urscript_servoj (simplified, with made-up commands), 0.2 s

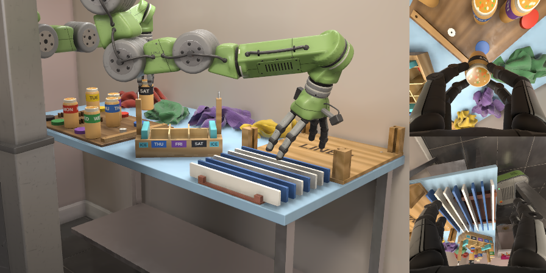R joints 70 16 70 12 131 151 -110, 289 -608 156, 11 33 -94, -95 31 0, 126, tips 18 -74 147, 18 74 147, -18 74 147, -18 -74 147. L joints -2 29 48 32 127 138 -17, 640 177 186, 1 0 -100, 83 56 1, 31, tips 19 23 146, 18 -24 147, -18 -23 147, -18 25 147. Torso joints 757. Base. Camera -864 -1131 532, 79 55 -27, 57 -82 0
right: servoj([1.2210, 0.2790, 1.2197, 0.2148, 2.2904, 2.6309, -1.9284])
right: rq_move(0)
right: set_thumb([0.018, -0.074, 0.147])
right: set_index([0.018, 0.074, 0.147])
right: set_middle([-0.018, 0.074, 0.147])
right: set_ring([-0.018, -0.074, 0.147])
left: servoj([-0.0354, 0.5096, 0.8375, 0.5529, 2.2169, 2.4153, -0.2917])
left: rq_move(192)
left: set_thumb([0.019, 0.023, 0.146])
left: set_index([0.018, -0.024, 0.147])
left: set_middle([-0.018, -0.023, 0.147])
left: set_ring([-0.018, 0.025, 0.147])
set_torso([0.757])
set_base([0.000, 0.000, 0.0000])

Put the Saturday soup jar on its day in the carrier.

right: servoj([1.2211, 0.2768, 1.2220, 0.2153, 2.2904, 2.6315, -1.9286])
left: servoj([-0.1287, 0.4302, 0.9421, 0.5706, 2.1458, 2.5121, -0.2700])
left: rq_move(223)
left: set_thumb([0.018, 0.002, 0.138])
left: set_index([0.018, 0.008, 0.133])
left: set_middle([-0.018, 0.009, 0.132])
left: set_ring([-0.018, -0.007, 0.133])
set_base([0.000, 0.000, -0.0001])
